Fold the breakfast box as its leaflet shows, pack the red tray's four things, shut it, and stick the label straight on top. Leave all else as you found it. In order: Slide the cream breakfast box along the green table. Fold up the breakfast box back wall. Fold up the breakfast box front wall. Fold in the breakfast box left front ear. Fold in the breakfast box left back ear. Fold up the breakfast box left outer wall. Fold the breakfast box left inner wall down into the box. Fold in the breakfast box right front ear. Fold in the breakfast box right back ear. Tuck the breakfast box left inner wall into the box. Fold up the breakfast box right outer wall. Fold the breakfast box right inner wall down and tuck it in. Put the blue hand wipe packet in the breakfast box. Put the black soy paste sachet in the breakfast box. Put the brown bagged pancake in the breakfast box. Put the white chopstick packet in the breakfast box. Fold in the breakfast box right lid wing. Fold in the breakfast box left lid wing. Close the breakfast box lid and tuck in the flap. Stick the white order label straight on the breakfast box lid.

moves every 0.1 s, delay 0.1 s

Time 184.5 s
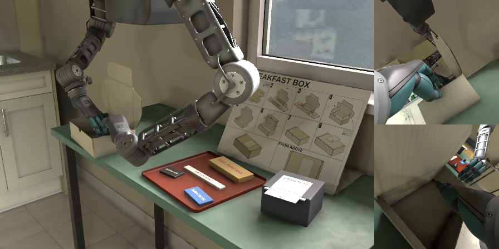C520 R414628577489599509576514437029t555604574i527643597m505652603r482645598e412540666 L441618547460557572528582450012t515467625i521440625m504440625r487439621e531558478

R505505494500501500500 L501499498502501501500
R506503493501501500500
R506501492501501501500m499500500
R506500492e509508495
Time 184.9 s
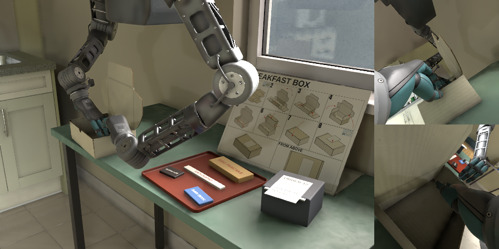C520 R416630574490599509575514436028t555604574i527643597m505650605r482645598e414542664 L442618546460555574526584452013t515467625i521440625m504440625r487439621e531558478

R505500492m498502498 Lt500499499
R506499491m498504496
R506498490 L500500501
R507499490m497506494r500501498
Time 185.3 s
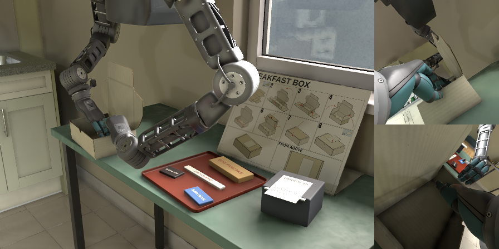C520 R418629572489599509575515436026t555604574i527643597m506647608r483644599e416545662 L442618546460555574526584452014t515468624i521440625m504440625r487439621e531558477

R508500489r499501498 Lt500497499
R509500489m495510489 Lt500496499
R509500489m494513487 L499502503t500495500
R508501490m493515484 L498504504t500494500
